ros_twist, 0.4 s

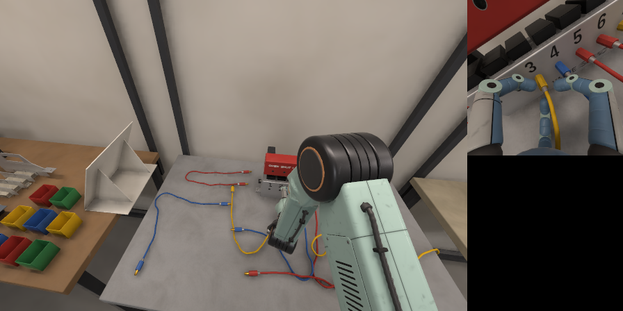R 560 57 918, 89 -24 -38, -45 -49 -75, 30, tips 0 -23 132, 20 12 133, -20 11 133. Base. Camera 53 222 1565, 75 11 -66, 14 -99 0

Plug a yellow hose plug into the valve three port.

twist: {linear: {x: -0.053, y: 0.001, z: 0.002}, angular: {x: 0.00, y: 0.00, z: 0.00}}
gripper: {position: 0.030}
thumb: {thumb_x: 0.000, thumb_y: 0.000, thumb_z: 0.000}
index: {index_x: 0.000, index_y: 0.000, index_z: 0.000}
middle: {middle_x: 0.000, middle_y: 0.000, middle_z: 0.000}
cmd_vel: {linear: {x: 0.000, y: 0.000}, angular: {z: 0.000}}
